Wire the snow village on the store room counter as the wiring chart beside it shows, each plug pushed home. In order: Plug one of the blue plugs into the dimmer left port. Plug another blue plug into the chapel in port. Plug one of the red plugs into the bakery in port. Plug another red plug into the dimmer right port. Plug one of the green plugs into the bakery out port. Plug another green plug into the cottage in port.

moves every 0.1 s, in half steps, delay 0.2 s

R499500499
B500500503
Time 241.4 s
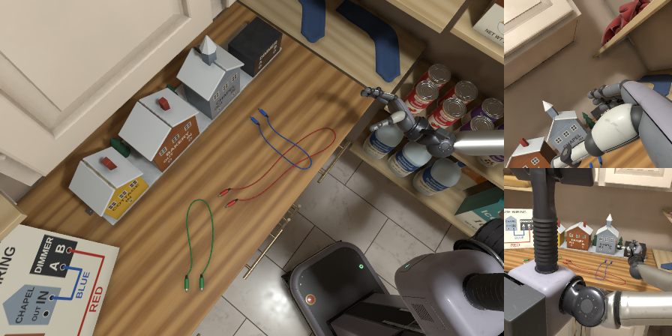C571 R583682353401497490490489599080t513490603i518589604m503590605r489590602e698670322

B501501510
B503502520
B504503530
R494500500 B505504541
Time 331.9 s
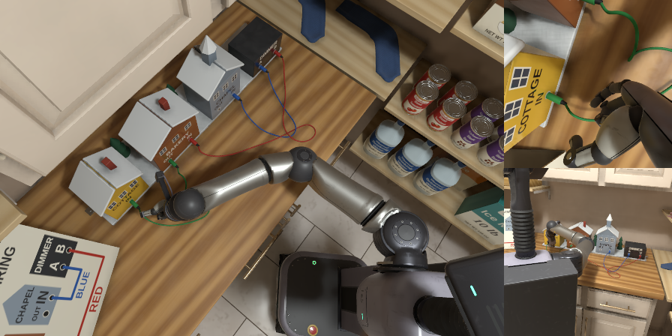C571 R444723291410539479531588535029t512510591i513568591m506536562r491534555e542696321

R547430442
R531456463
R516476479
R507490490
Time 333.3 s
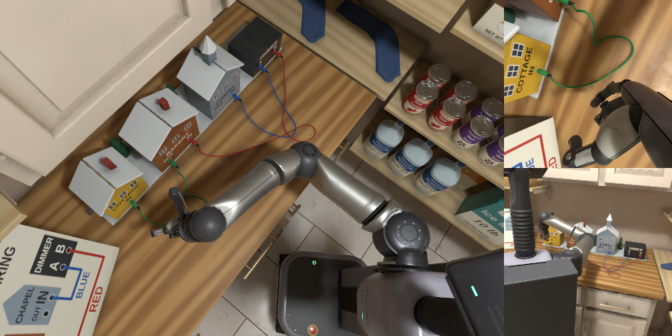C571 R454708279411540479531588535029t513510591i513568591m506536562r491534555e541691321

done
